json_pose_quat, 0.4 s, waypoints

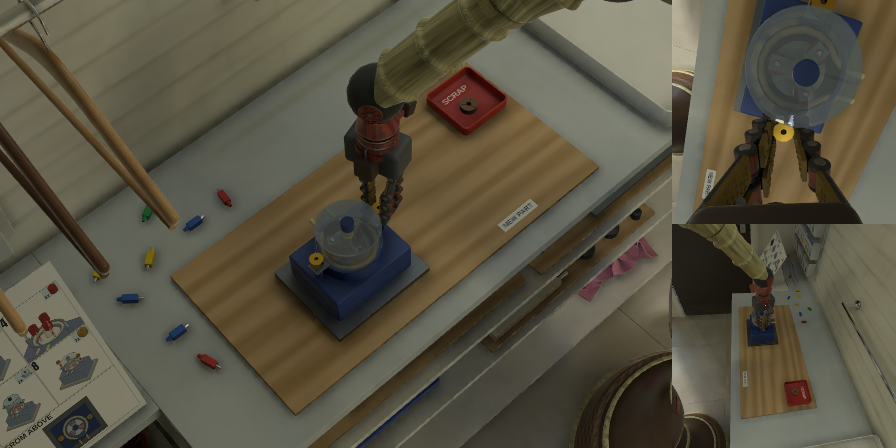R 604 292 149, 1 1 -100, 99 16 1, 20. Camera -20 1000 1563, 39 -38 -84, -76 -64 -7
{"arm": {"position": [0.604, 0.292, 0.149], "rotation": [0.000, -0.647, -0.762, -0.007], "gripper": 0.020}}

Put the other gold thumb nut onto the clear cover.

{"arm": {"position": [0.605, 0.292, 0.140], "rotation": [0.000, -0.647, -0.762, -0.008], "gripper": 0.014}}
